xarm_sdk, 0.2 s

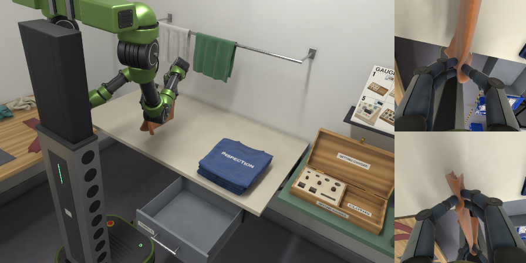R 558 -1 1062, 0 0 -100, -9 -100 0, 4, tips 0 -12 145, 12 8 146, -12 10 146. L 377 -4 1062, -1 0 -100, 11 -99 0, 6, tips 0 10 144, 12 -13 145, -12 -12 145. Base. Camera -698 -979 1854, 72 44 -53, 56 -82 8
right.set_servo_cartesian([558.1, -1.2, 1061.7, 179.9, -0.2, -5.2])
right.set_gripper_position(30)
right.move_thumb(0.0, -12.2, 144.8)
right.move_index(11.5, 8.4, 146.0)
right.move_middle(-11.5, 10.2, 146.1)
left.set_servo_cartesian([377.3, -3.6, 1061.6, 179.8, 0.4, 6.4])
left.set_gripper_position(37)
left.move_thumb(0.0, 10.1, 143.8)
left.move_index(11.5, -12.8, 145.4)
left.move_middle(-11.5, -12.3, 145.4)
base.move(0.0, 0.0, 0.0)

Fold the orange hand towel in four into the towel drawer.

right.set_servo_cartesian([558.1, -1.5, 1062.0, 180.0, -0.2, -5.2])
right.set_gripper_position(0)
right.move_thumb(0.0, 4.4, 136.8)
right.move_index(11.5, -3.8, 140.7)
right.move_middle(-11.5, -3.0, 140.4)
left.set_servo_cartesian([376.9, -3.9, 1061.8, 179.8, 0.5, 6.4])
left.set_gripper_position(0)
left.move_thumb(0.0, -2.8, 138.0)
left.move_index(11.5, -1.5, 140.8)
left.move_middle(-11.5, -0.7, 140.9)
base.move(3.0, 2.0, -1.6)
